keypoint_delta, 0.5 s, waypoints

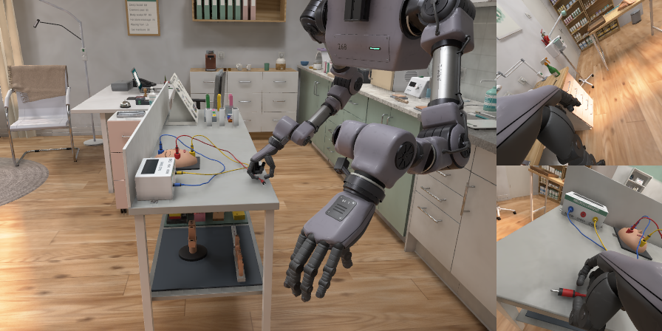R 56 551 1425, 5 97 -22, -100 7 6, 8, tips 16 30 108, 22 63 109, 5 43 74, -11 40 66, -27 37 60. L 122 374 555, 0 100 0, 84 0 55, 96, tips 15 12 123, 26 -105 124, 5 -106 125, -16 -106 122, -40 -102 103. Base. Camera 559, 0 33 94, 100 -1 0

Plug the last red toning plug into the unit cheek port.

R499511500496500499505500499t500502500i500497500m500500500r500500500l500500500 L500500500 B500500500
